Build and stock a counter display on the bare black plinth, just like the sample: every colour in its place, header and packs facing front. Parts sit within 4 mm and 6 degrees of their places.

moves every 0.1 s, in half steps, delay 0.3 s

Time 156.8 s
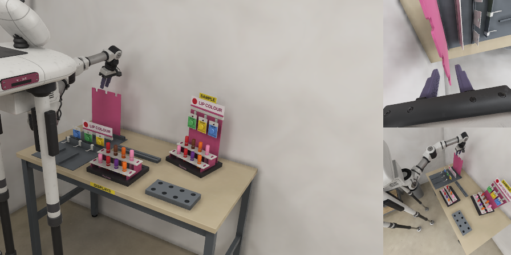C523 R383658762470594515456500410035e355618676

hold
R499520498
R498542496501502502500
R497558499
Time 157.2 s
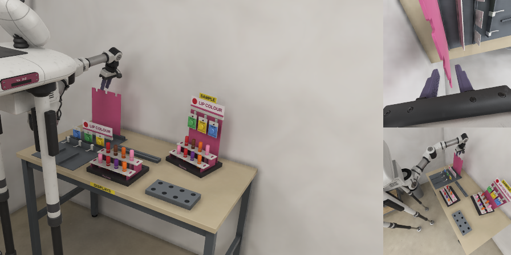C523 R383660762470594515456501410035e355619676

R500560500
R500552500
R500536500500500500465
R500518500
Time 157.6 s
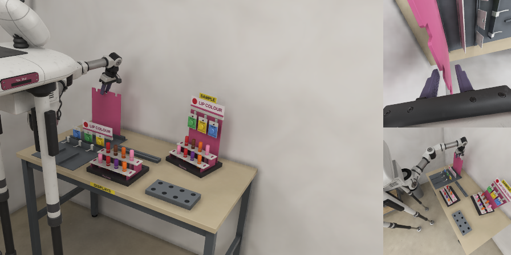C523 R383668762469594516455500411035e352621677

hold
hold
hold
hold
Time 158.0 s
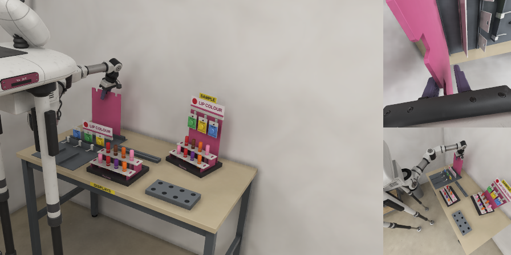C523 R383675762469594516455500411022e350625678

R500496500
R500476500
R501450497
R506430490
R513422480
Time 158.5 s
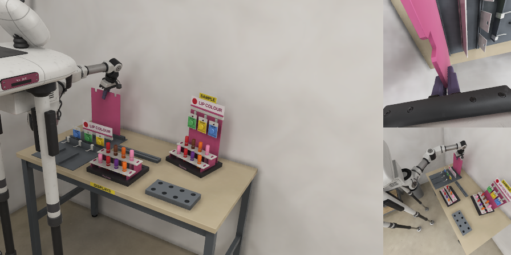C523 R383675762469594516455500411005e350625678

R529422454
R544426427499500498500
R554434406
R559446397
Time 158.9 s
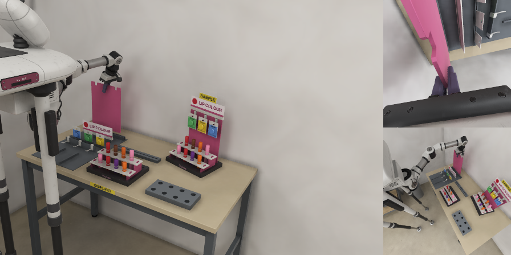C523 R384662760469594516455500411005e352619676

R560462392
R560478388497498499500e486482489
R560494383
R558506382
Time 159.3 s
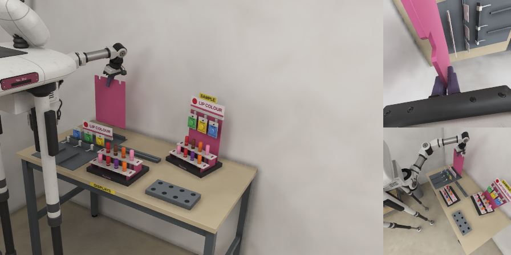C523 R395649742470594516455501411005e347609672

R558514382
R558518382
R558522382498500496500
R556528383
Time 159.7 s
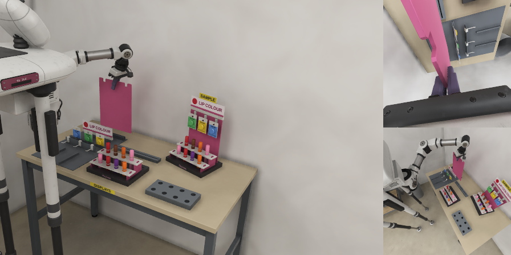C523 R407646719470594516455501411005e344606670

R554532384
R553538387
R548546398
R540554413497498499500
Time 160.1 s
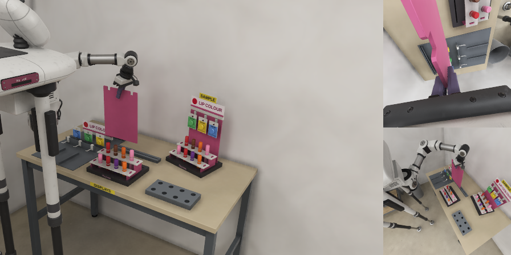C523 R419651695471595516455501411005e347605670

R524554446
R510550475
R504530494
hold
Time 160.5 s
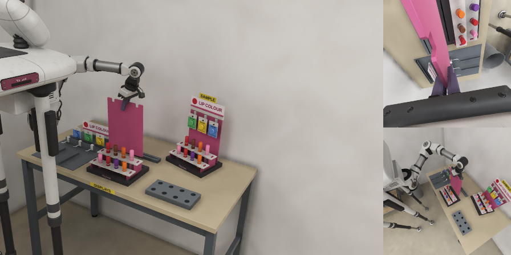C523 R428659676471595516455501411005e355606672

R500500500
hold
R500500500
hold
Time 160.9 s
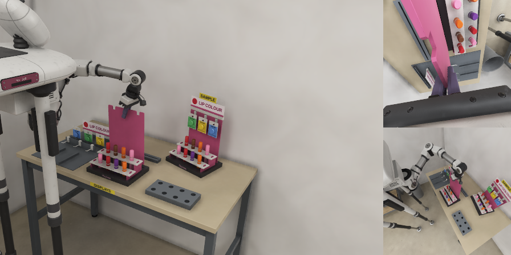C523 R430667670472595514456500410005e357609673

R500502500
R498508501
R497514499
R499516498
R500516500
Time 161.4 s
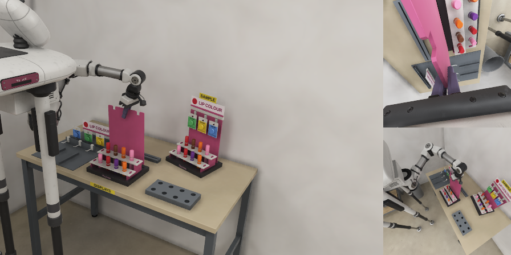C523 R430667670472595514456500410005e357609673

R500514500
R503514496
R505516493504502503500
R506516490
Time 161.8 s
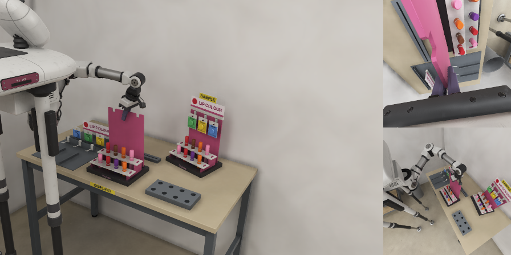C523 R430670670472595514456500410005e357611674

R505512493503500501500
R503508496
R502504499500500500500
hold
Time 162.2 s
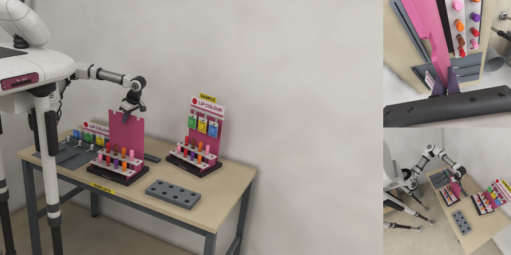C523 R430673669471594516455501411005e359612674

hold
hold
R498502501500500500515
hold
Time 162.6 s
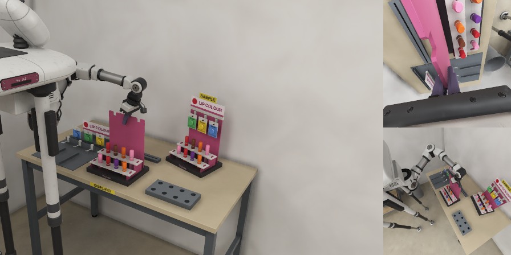C523 R431675669470594517455502411005e360612674

hold
hold
hold
hold
R502486499
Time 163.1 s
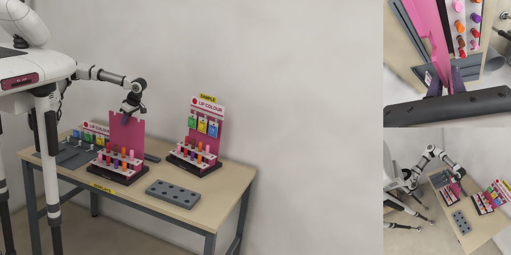C523 R431675669470594517455502411019e360612674

R500462500
R500438500
R500426500
R498430505499500498500
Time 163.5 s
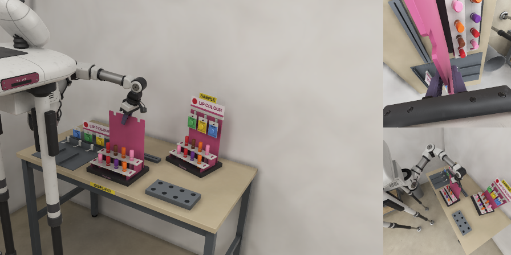C523 R431673669470594517455502411020e360611674

R492444515498500496500
R478472537496500496503
R459502567494500492500
R441528583494500487500
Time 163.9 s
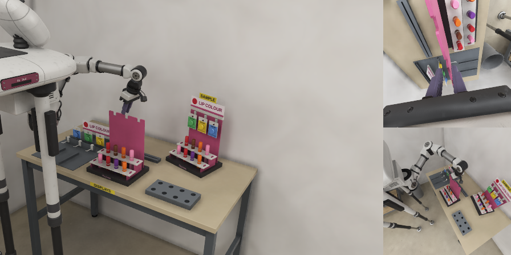C523 R431659669471594517455502411020e358605672

R423546583492500484500
R409558569492500484503
R400566556493500486500
R397570544493500486500
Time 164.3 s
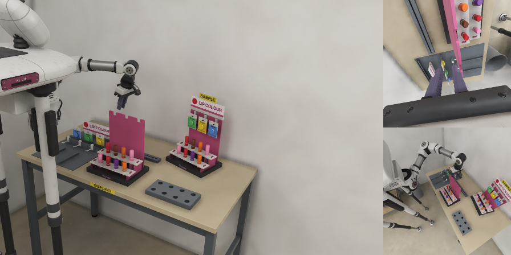C523 R421660683478597513455501411023e346608672

R394572539493500486500e388568464
R398576533493500486500e396572458
R408582526491500487500
R427596518493500490500
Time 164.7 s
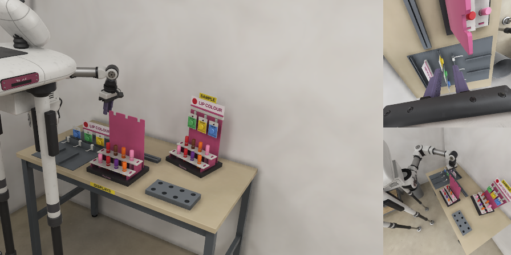C523 R403672694487599508455501410025e322620668

R450614511496500493500
R471626505497500495500
R487626502
R496610502499500498500
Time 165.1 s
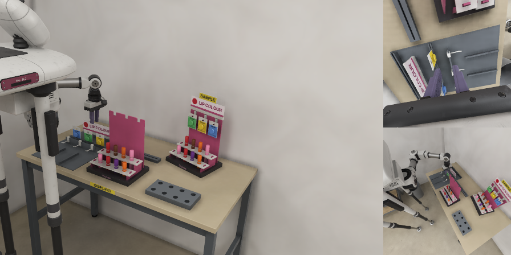C523 R382693700497600502455500410025e304635660

R500582500
R501550497e501532497
R501522497
hold
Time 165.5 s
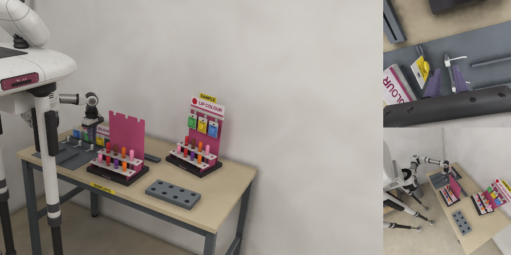C523 R380717700500600500455500410025e301648657

hold
hold
R498516501502498499500
R498532501
R498536501
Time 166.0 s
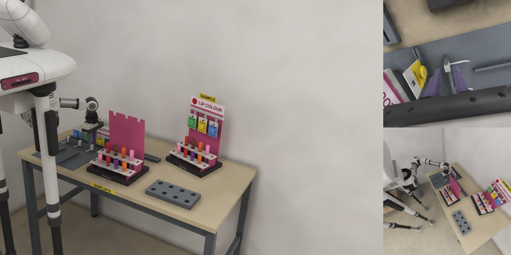C523 R380722700500600500455500410025e301652657

R500528500500500500475
R500516500
hold
hold
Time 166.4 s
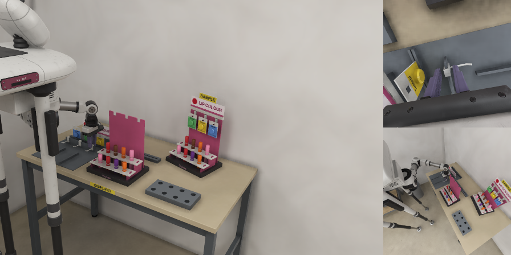C523 R379728700500600501456501410025e301655657

hold
hold
R500496500
R500474500
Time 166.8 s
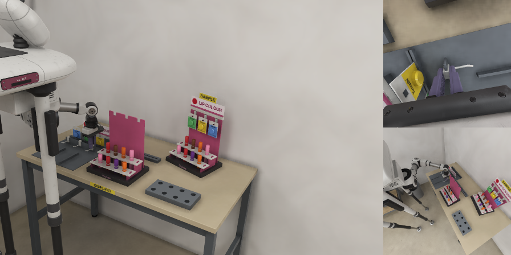C523 R379729700500600501456501410011e301656657

R500448500
R500418500
R504396498
R513380494e500446504
R523374488
